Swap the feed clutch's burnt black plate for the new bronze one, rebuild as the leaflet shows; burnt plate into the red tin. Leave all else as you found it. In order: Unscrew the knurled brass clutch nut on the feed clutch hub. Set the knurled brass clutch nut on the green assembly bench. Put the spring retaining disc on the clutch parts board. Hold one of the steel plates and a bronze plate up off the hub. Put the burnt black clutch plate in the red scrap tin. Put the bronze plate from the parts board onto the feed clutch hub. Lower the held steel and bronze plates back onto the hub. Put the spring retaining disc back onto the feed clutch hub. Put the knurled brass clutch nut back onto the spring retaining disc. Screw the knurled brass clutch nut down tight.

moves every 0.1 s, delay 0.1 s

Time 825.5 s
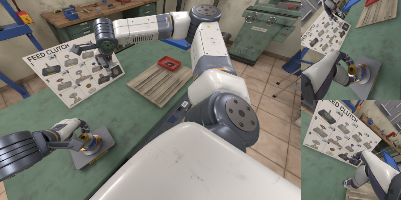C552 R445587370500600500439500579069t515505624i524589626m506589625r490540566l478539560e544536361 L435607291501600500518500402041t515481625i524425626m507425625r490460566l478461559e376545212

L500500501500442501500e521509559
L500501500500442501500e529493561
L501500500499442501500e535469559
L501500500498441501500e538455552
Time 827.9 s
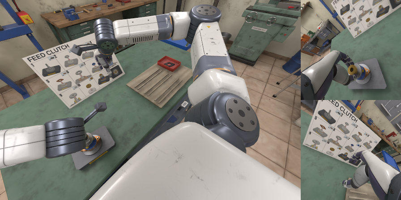C552 R445588370499600500439499579069t515505624i524589626m506589625r490540566l478539560e543536361 L435607291500600499578500437028t515475624i523431626m506431625r490458556l478459551e390528239

L500500501500557500500e477496446
L500500501500558499500e483493448
L500500500500551499500
L500500500500544499500
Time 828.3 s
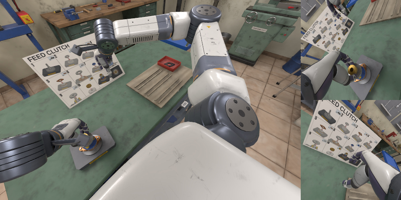C552 R445588370500600500439500579069t515505624i524589626m506589625r490540566l478539560e544536361 L435607291499600499509499400028t515475624i523431626m506431625r490457555l478458550e381526219

L501501500500539499500e507475491
L501500500500533499500
L500500501500526499500e510479505
L500500502500523500500e498505500
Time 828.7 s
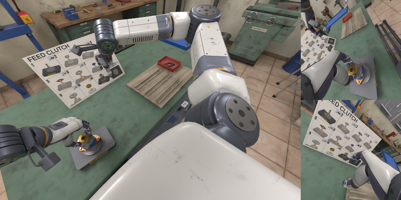C552 R445588370500600500439500579069t515505624i524589626m506589625r490540566l478539560e544536361 L435607291499600499459499409028t515475624i523431626m506431625r490457555l478458550e383517213

L500500501500522500500e486530493
L500500501500523500500e481546490
L500500501500529500500t500482496m501505499e482560494
L500500501500537500500e486566500
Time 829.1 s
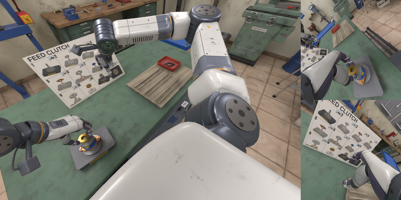C552 R445588370500600500439500579069t515505624i524589626m506589625r490540566l478539560e544536361 L435607292499600500433499426029t516476624i523432626m506432625r490457555l478458550e380525211

L500500500499544499500
L500500500499551500500
L501500501500554500500
L501500501500547500500e512515538
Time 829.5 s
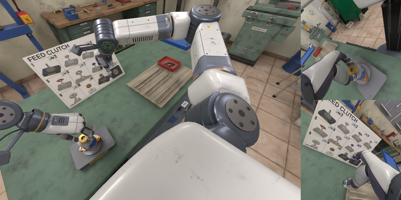C552 R445588370500600500439500579069t515505624i524589626m506589625r490540566l478539560e544536361 L435607291499600500402499481029t515475625i523432626m507431625r490457555l478458550e377546216

L501500501499533500500t500487497i499506499m500504499
L501500500499506500500t499496500i500502500m500501500
L501500500499480500500t499501500i500499500m500498500e495495486
L500500500500459501500t499503500i500496500m500496500
